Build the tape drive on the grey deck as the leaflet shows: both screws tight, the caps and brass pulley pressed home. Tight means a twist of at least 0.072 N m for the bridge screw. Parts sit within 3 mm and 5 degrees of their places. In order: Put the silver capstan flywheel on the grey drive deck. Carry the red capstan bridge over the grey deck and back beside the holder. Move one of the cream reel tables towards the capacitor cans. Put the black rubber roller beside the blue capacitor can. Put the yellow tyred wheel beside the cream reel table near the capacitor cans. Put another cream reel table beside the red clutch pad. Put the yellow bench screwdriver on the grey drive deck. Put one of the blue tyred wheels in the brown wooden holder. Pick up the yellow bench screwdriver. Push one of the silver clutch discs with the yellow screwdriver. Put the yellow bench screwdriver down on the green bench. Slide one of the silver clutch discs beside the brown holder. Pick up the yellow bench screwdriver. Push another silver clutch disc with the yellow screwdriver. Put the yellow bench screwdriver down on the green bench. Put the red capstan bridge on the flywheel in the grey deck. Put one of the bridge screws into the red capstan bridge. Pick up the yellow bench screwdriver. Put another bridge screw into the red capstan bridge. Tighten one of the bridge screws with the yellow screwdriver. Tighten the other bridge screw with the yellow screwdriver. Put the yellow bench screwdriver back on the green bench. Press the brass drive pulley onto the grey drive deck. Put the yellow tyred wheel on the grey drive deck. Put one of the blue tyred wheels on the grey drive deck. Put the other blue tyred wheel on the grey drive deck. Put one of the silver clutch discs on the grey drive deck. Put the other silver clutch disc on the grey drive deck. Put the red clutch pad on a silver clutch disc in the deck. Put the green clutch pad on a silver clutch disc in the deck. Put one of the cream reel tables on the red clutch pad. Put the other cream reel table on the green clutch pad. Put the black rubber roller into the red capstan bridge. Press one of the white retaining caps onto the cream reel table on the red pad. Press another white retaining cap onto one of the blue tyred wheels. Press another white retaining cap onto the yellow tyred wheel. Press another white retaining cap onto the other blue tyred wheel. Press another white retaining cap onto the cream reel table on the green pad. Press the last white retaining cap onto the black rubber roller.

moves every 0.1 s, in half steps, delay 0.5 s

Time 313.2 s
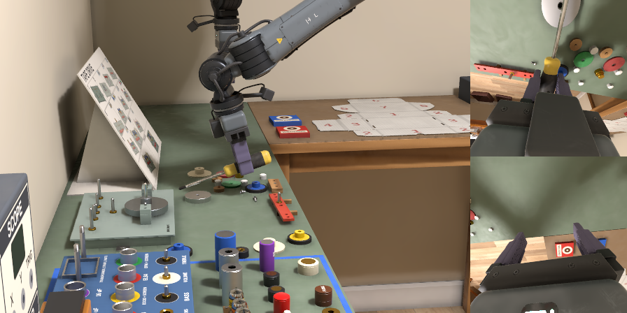C515 R493590756499600497486503599094e495490832 L504617634526596505485499599033e565518643

L501510497
L500504500
hold
hold
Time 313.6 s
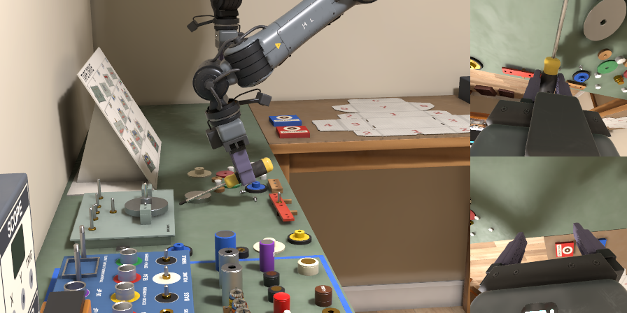C515 R493590756499600497486503599094e495490832 L504619622531595505483500599033e560521643

hold
L484500497501498502500
L468504495500498506500
L466514494497498514500
L472526493495500521500e510496469
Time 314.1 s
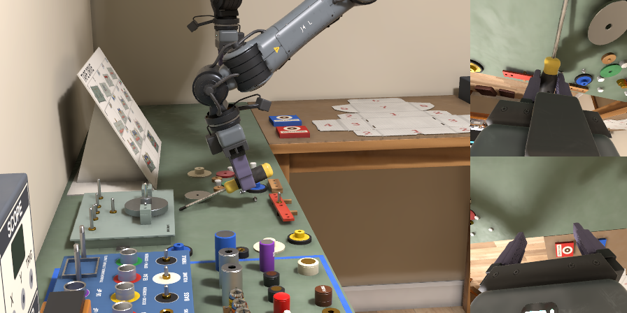C515 R493590756499600497486503599094e495490832 L504620622530595505483500599033e559521642

L474530495496500523500e511494468
L469526492496500523500
L466522494497500520500
L466520494497500516500
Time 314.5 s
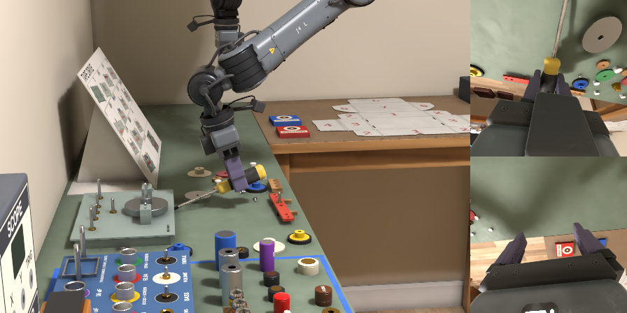C515 R492590756499600497486502599094e495490832 L499622621525597505482500598033e557522641

L463514493498500511500
L464510494499500509500
L468506495498500507500
L474504495
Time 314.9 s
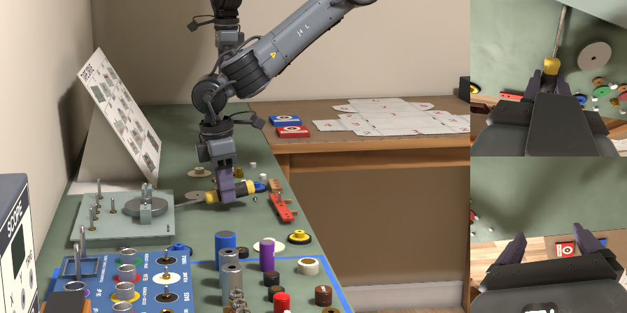C515 R493590756499600497486503599094e495490832 L492628620509600502482500598033e558521635

L479502495
L479500495
L483500494
L484498491
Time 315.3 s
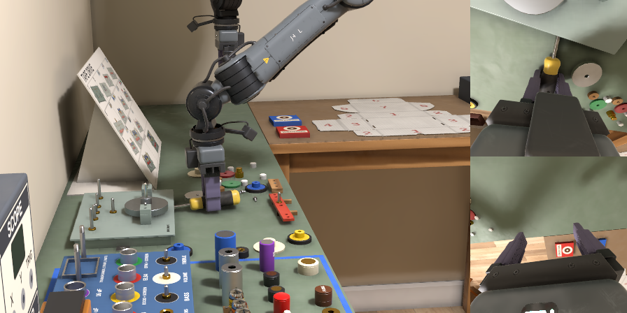C515 R493590756499600497486502599094e495490832 L485631618502600501482500598033e555522633

L490498485
L498500477
L502500471
L504498471
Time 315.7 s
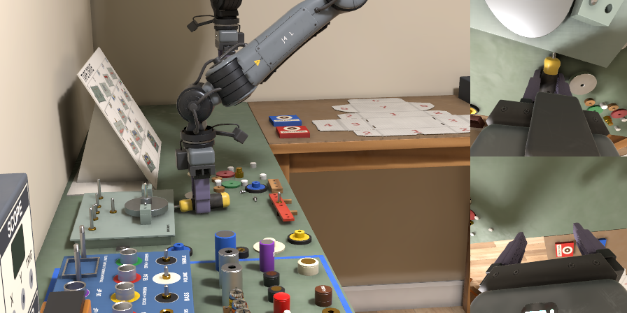C515 R493590756499600497486503599094e495490832 L480631617502600500482500598033e551524632

L503498473
L503500473
L501500474
L503500473
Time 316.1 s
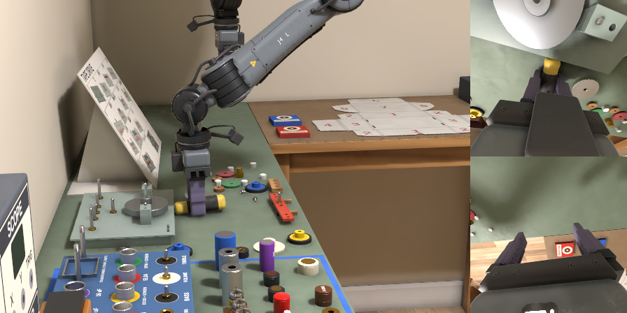C515 R493590756499600497486503599094e495490832 L479631613502600500482500598033e549524631

L503500473
L503498473
L503498473
L503500473
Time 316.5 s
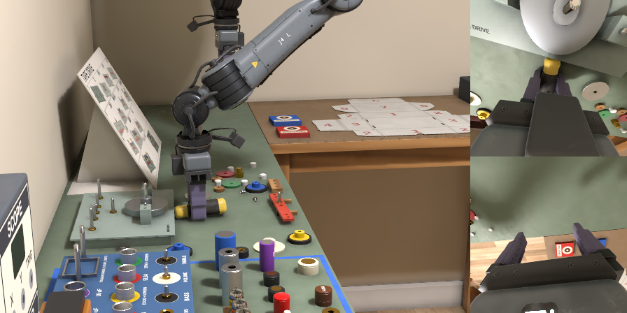C515 R493590756499600497486503599094e495490832 L479631607501600500482500598033e548524630

L503500473
L501500474
L502500476
L502498478
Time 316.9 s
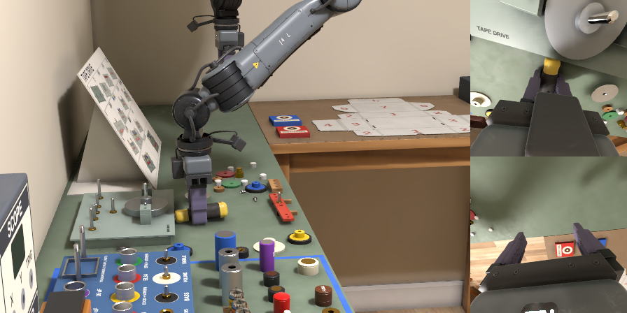C515 R493590756499600497486503599094e495490832 L480631601502600500482500598033e546524627

L501498487
L503498490
L515500494
L526500496
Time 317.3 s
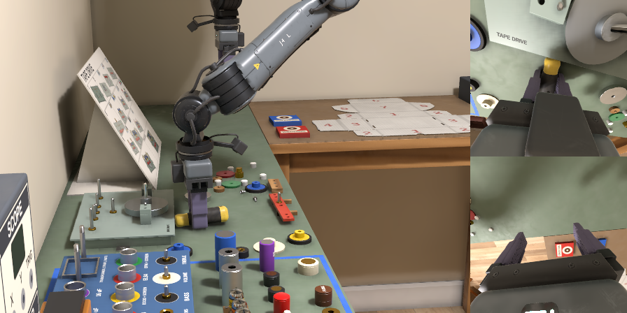C515 R493590756499600497486503599094e495490832 L480631595502600500482500598033e545524625

L530498499
L524498502
L512500504
L504500505
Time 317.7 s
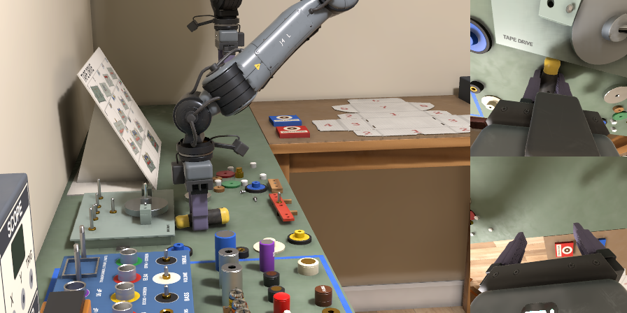C515 R493590757499600497486502599094e495490832 L481631594501600501484499599033e545524624

hold
hold
hold
L481500501
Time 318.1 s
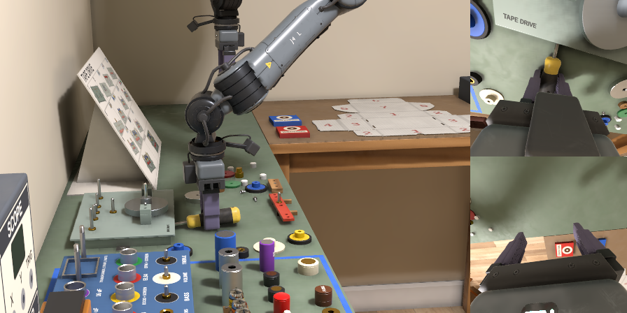C515 R493590756499600497486502599094e495490832 L486631595501600501483500599033e549523625

L463500499501500502500
L467498491
L486498486
L498500490
L502500495
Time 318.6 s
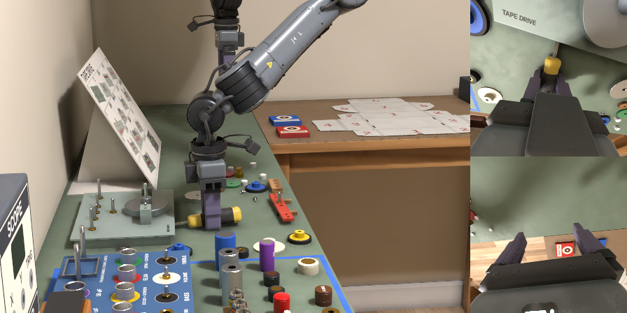C515 R493590756499600497486503599094e495490832 L487631595501600500482500598033e550523626

L516500496
L532500499
L541500502
L539500502
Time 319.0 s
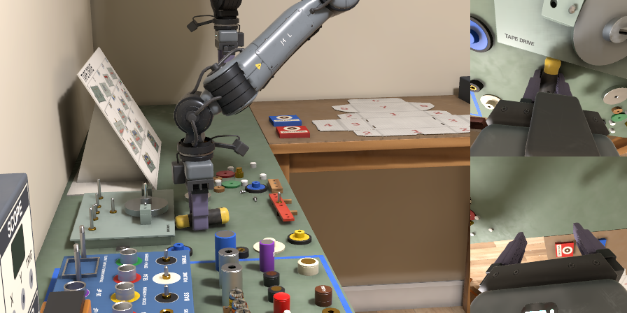C515 R493590756499600497486502599094e495490832 L481631594501600501483499598033e545524624

L533498503
L529498504
L517500506
L505500509
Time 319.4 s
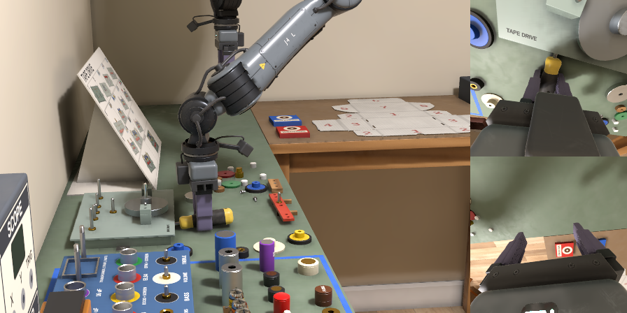C515 R493590756499600497486503599094e495490832 L484631594501600501483499598033e547523625

L498500507
hold
hold
L503496503500496500500
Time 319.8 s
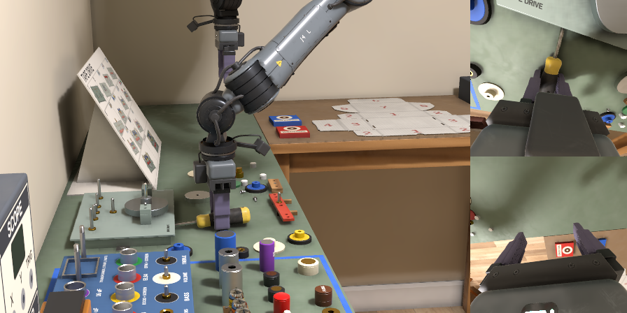C515 R493590756499600497486503599094e495490832 L492631595501600501482500598033e553522626

L508490505500492496500
L521478505503494486500
L530468506504498477500
L534464504507500472500
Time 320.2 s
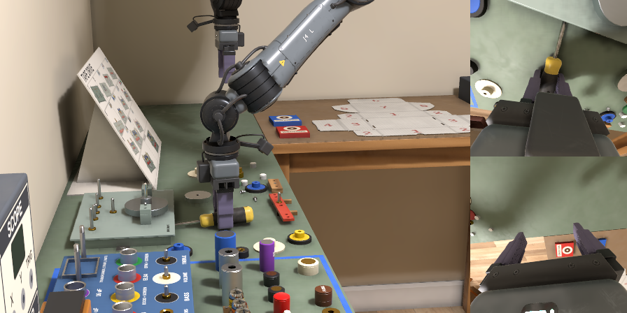C515 R493590756499600497486503599094e495490832 L492631596501600500482500598033e554522627

L534464506507500472500
L536472506505500479500
L539484502503502486500
L529494481
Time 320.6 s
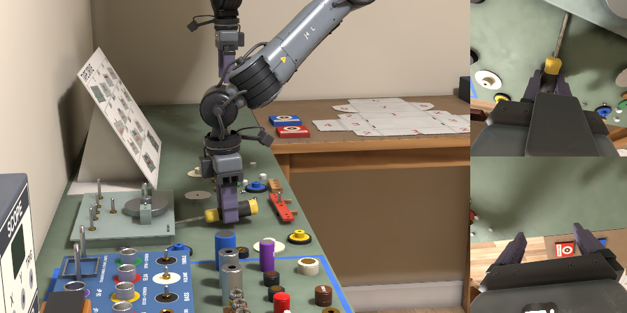C515 R493590756499600497486503599094e495490832 L497627597510599502478500597033e555522629

L515498456499504498500
L506498448500504500500
L504498454500504500500
L502500465
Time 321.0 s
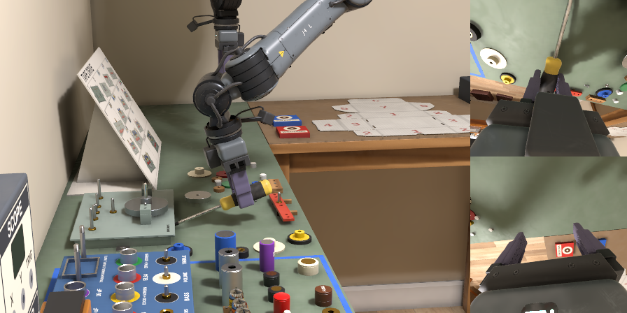C515 R493590756499600497486502599094e495490832 L504621598525597506478500598033e553523633

L502500471500502500500
L502500482
L500500489
L500500494
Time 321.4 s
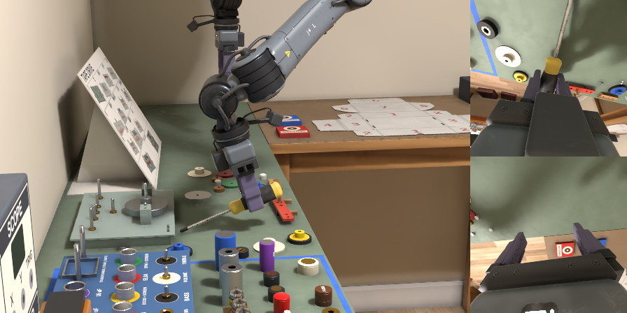C515 R493590756499600497486503599094e495490832 L507620588527596505481500598033e551523629

hold
hold
hold
L489500500
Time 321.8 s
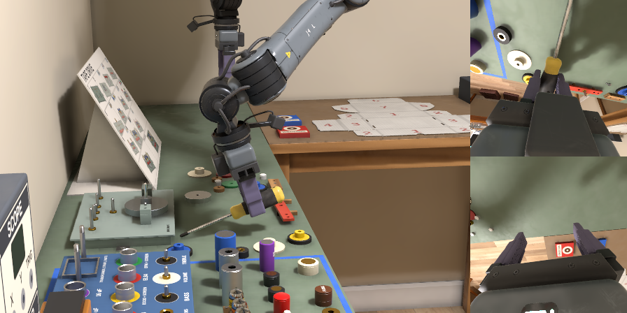C515 R493590756499600497486503599094e495490832 L507620584528596505482500598033e550523626

L480500497
L474500495499500503500
L479502495500502504500
L486508492499502509500
L492514490498500511500
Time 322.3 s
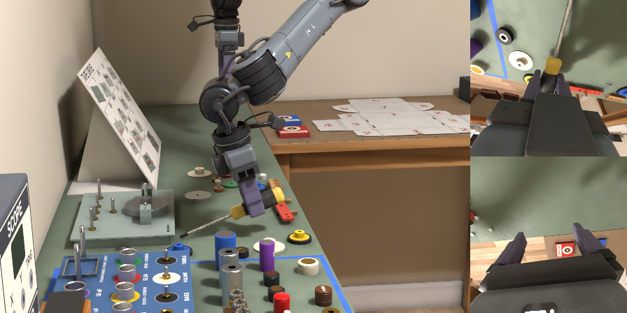C515 R493590756499600497486502599094e495490832 L507620583527596505482500598033e550523626

L494518489497500514500
L489522493496500518500
L483522494496498518500
L479522495496498518500
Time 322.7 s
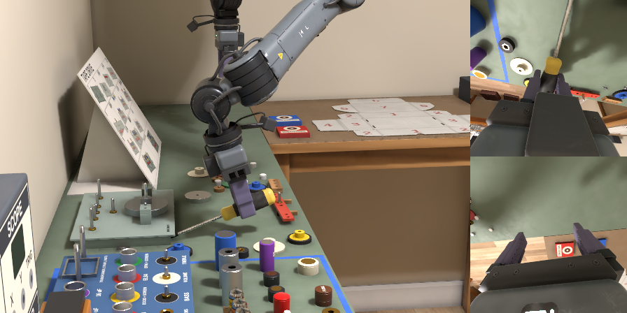C515 R493590756499600497486503599094e495490832 L502621582525597505483500598033e547523624

L474518493496498517500
L472514493497498514500
L470510494497498510500
L467506493497496508500
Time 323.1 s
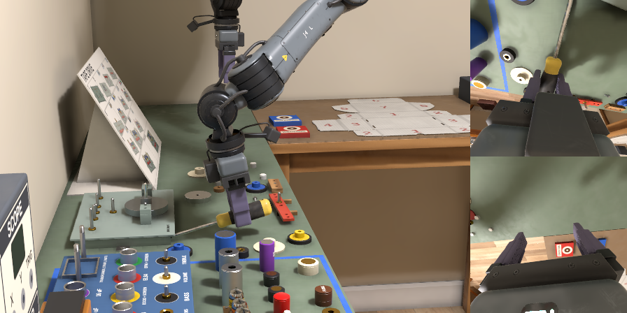C515 R493590756499600497486502599094e495490832 L501625581515599503483500599033e550522622

L468504495498496507500
L472504493500498504500
L476502494499500503500
L485500495498506501500
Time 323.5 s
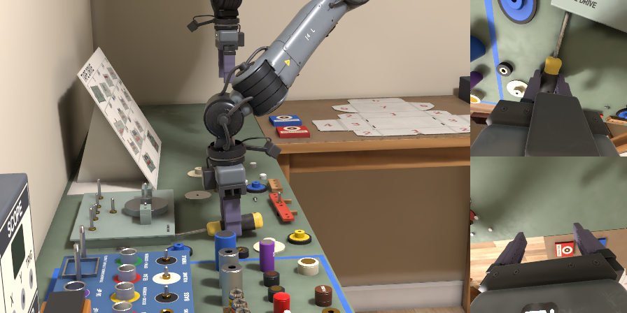C515 R493590757499600497486502599094e495490832 L495630580502600501484499599033e549522621

L489500489498518501500
L490500485500528500500
L487498483500534500500
L486498486500536500500
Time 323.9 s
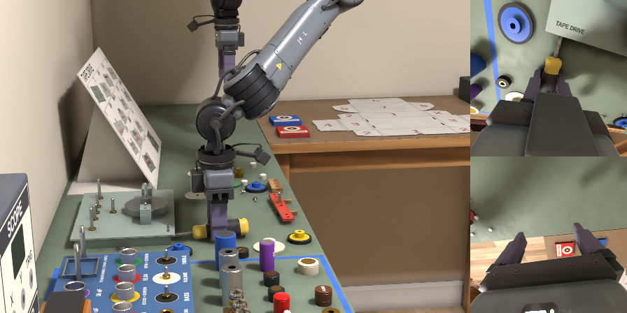C515 R493590756499600497486502599094e495490832 L489631580499600500484499599033e546523620

L487500488502534499500
L486500492502534499500
L489500500500534500500
L493500509500534500500
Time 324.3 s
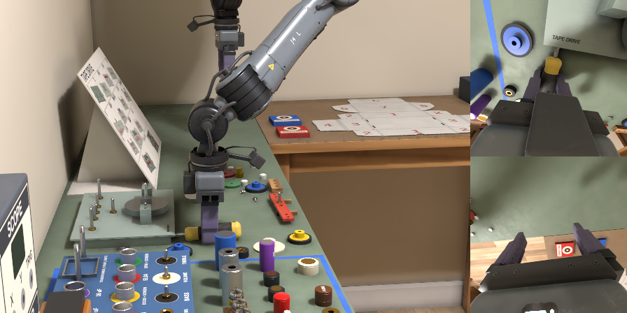C515 R493590756499600497486503599094e495490832 L486631577498600500496500600033e544522616

L494500513501534502500
L493498511501534502500
L495498510500534500500
L495500508500534500500
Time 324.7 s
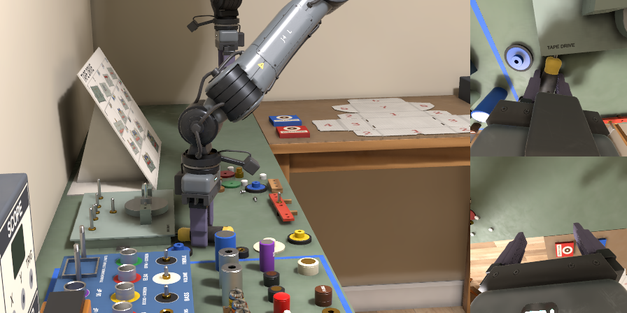C515 R493590756499600497486503599094e495490832 L483631574498600501523500597033e540520609

L495500508500534500500
L495500510500534500500
L497500510500534500500
L498500511500534500500
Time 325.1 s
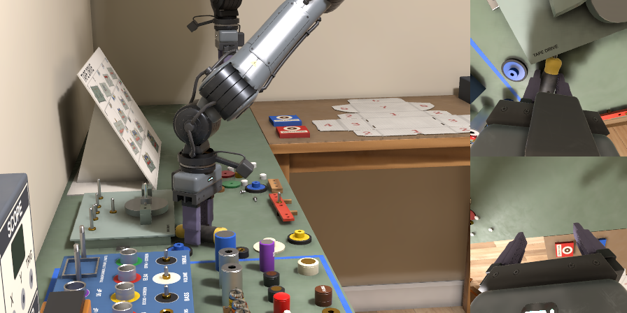C515 R493590756499600497486503599094e495490832 L481631577498600501551500586033e540518605

L498498511500534500500
L500498511500532500500
L504500511500526500500
L511500511501520502500
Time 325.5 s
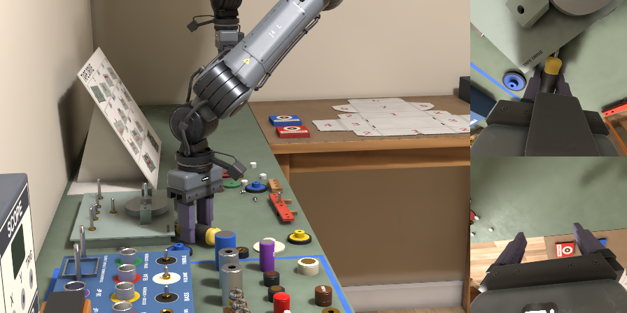C515 R493590756499600497486503599094e495490832 L480631579499600501569500572033e539517603

L517500511
L522500509502502499500
L520500507
L514498503500502500500
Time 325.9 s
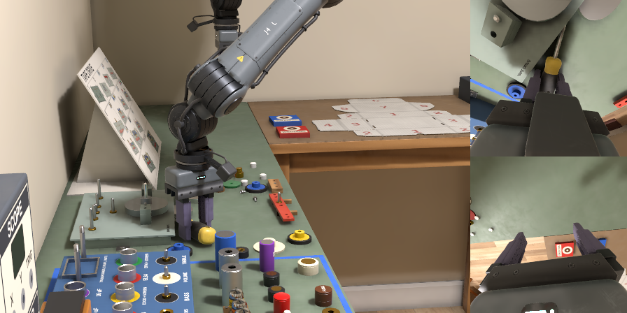C515 R493590756499600497486503599094e495490832 L480631581499600501586500552033e539516599

L512496487
L514490475
L512466487e526490495
L509446514
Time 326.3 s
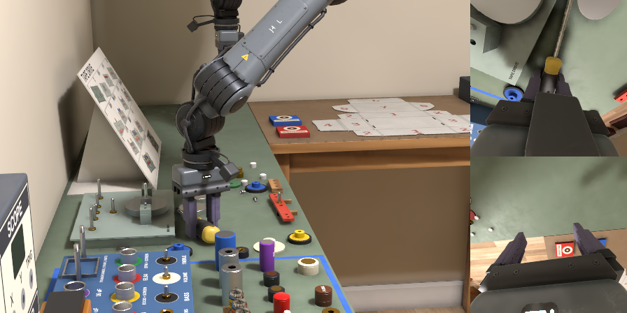C515 R493590756499600497486503599094e495490832 L483631584499600502590500544033e542514599

L519450551
L528460579499500498500
L534468596
L532470597
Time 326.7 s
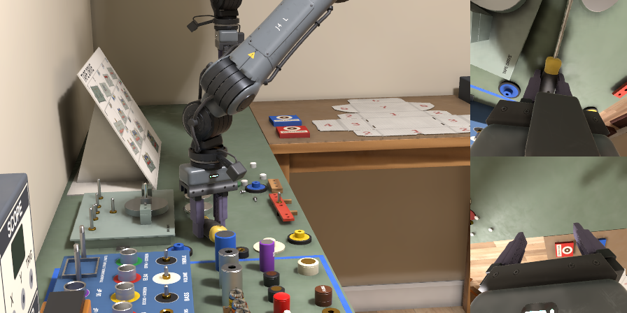C515 R493590756499600497486503599094e495490832 L487629581499600502590500543033e547512597

L532470595500500500500
L531472589e549488533
L527478577500500500500
L521482561
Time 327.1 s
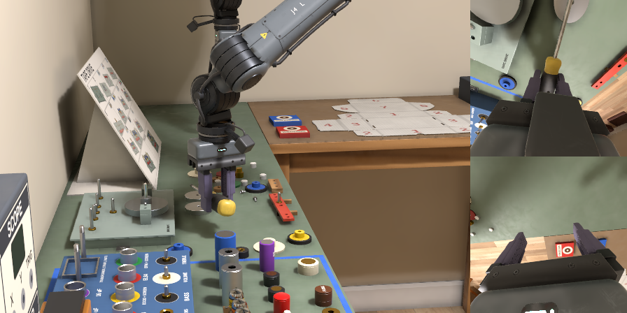C515 R493590756499600497486503599094e495490832 L491619594500600501590500543033e560509601

L512486538
L508492522
L502498512500500500500
hold
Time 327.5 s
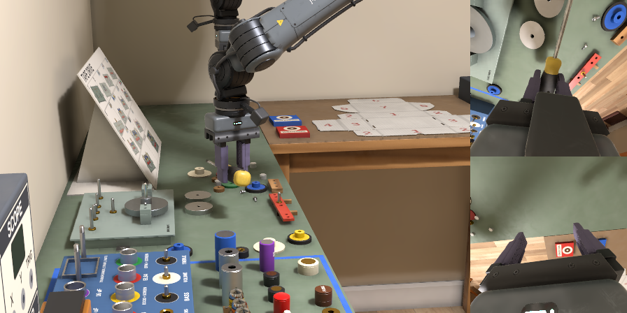C515 R493590756499600497486502599094e495490832 L499612614500600501590500543033e570507607

hold
hold
hold
L500488500
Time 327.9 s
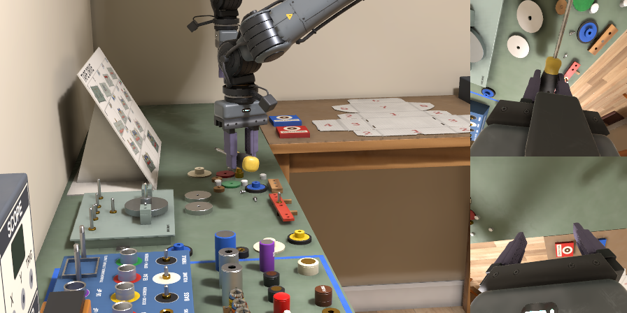C515 R493590756499600497486503599094e495490832 L502610622500600501590500543033e573505608

L502478499
L502482499
L500490500
L498494501
hold
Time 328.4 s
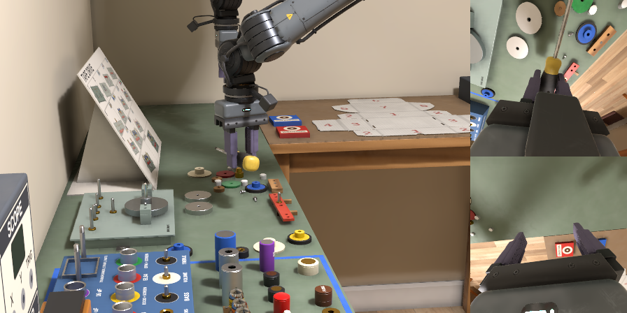C515 R493590756499600497486503599094e495490832 L501610622500600501590500543033e573505608

hold
hold
L498500501
L498500505500498500500
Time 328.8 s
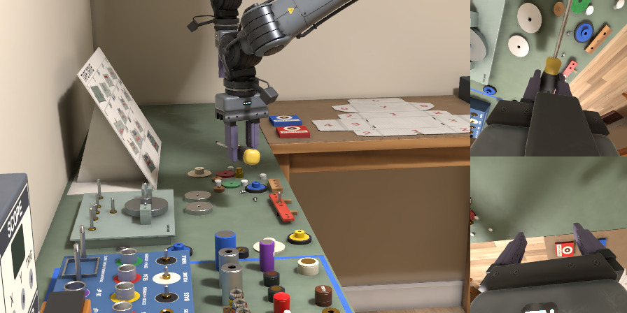C515 R493590756499600497486503599094e495490832 L502606622500600500590500543033e574505608

L497502514500494500500
L495504526500492500500e493504498
L491506533500490500500e488506492
L490506540500488500500e485508493
L489508551500486500500e482510496
L488506558500484500500e476512494
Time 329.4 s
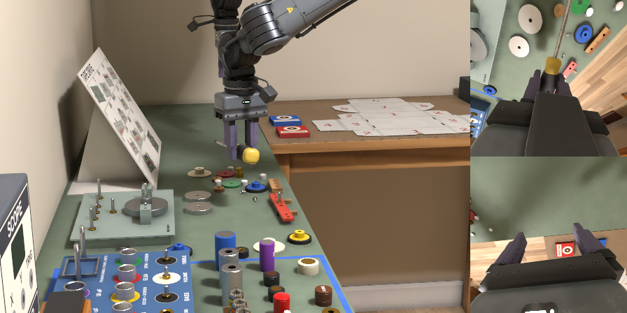C515 R493590756499600497486503599094e495490832 L501606623500600500589500545033e574505609

L487506563501480502500e474514493
L485506568501478502500e468518495
L488504575502478499500e460522496
L487502580502478499500e454522496
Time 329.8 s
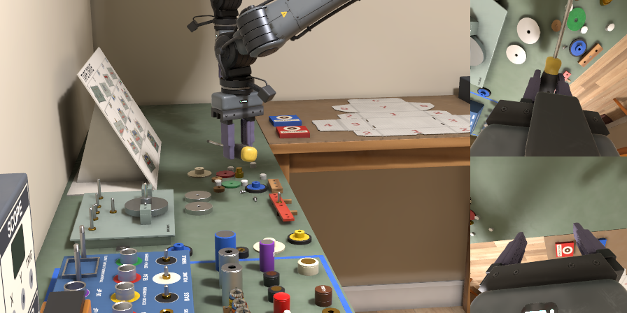C515 R493590756499600497486502599094e495489832 L499608633500600500585500553033e571507608

L488500581501476502500e449524500
L488498588501476502500e444526504
L490496593502474499500e437528509
L494494598502472499500e431528515
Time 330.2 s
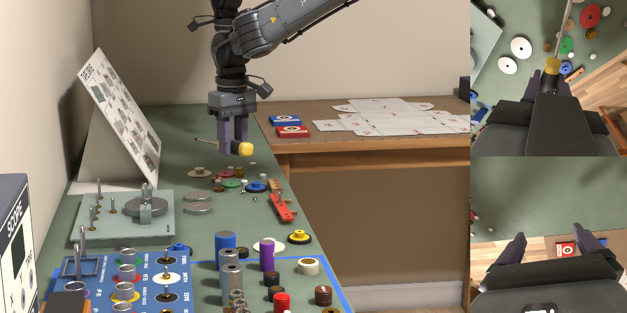C515 R493590756499600497486502599094e495490832 L497609646499600500576500565033e566510607

L499490599502470499500e430528524
L502488597502470499500e434526529
L505488588503470501500e440522533
L509490580501472502500e447518535
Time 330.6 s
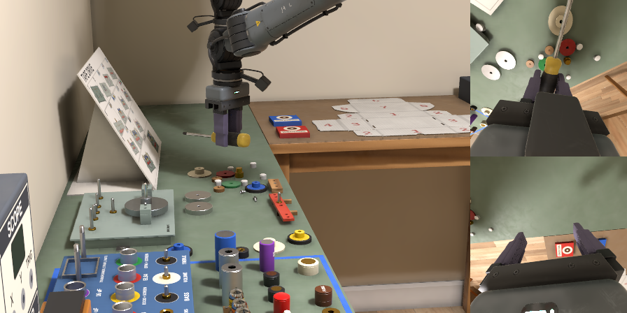C515 R493590756499600497486502599094e495490832 L494609667499600500561500579033e550517607

L513490570500472500500e454516537
L514492561502472499500e460512534
L515494550502474499500e464508530
L517496540500476500500e470506528
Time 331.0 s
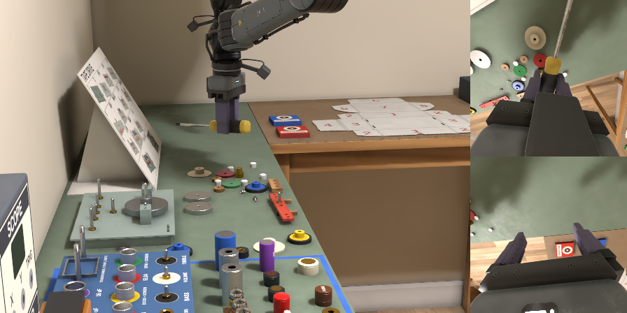C515 R493590756499600497486502599094e495490832 L494607686499600501544500590033e538521611

L516496532500478500500e474504523
L515500522500478500500e477504517
L512502515500480500500e481502511
L511502511500482500500e484500508
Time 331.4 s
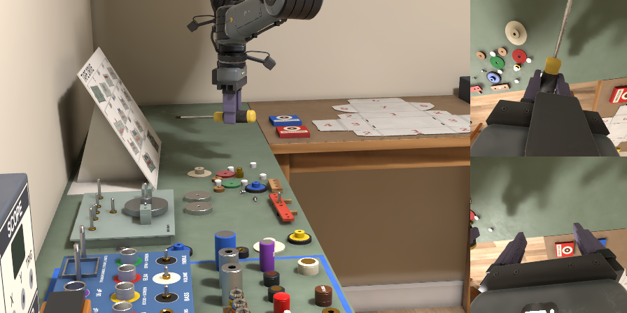C515 R493590756499600497486502599094e495490832 L497605702498600501521500598032e525525620

L509502507500486500500e485500506
L506502504500488500500e488500502
L504502500500490500500
L504502499500494500500
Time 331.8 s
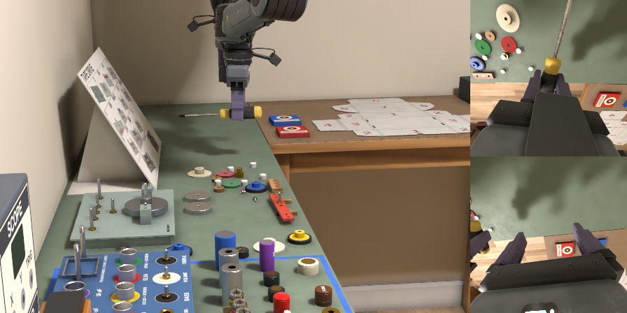C515 R493590756499600497486503599094e495490832 L500605707498600500507500600032e520526624

L502502499
L500500500500498500500
hold
L500500500
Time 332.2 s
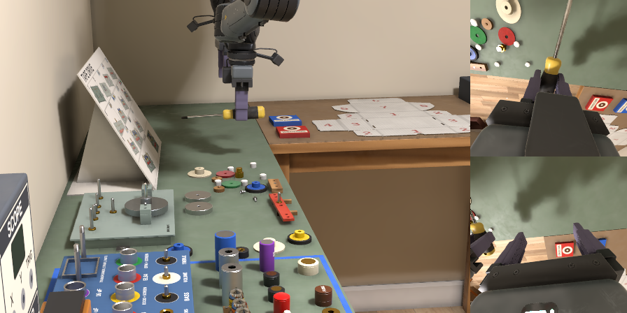C515 R493590756499600497486503599094e495490832 L502606709497600500495500600032e517526626

hold
L500506500
L500524500e475498503
L500540500
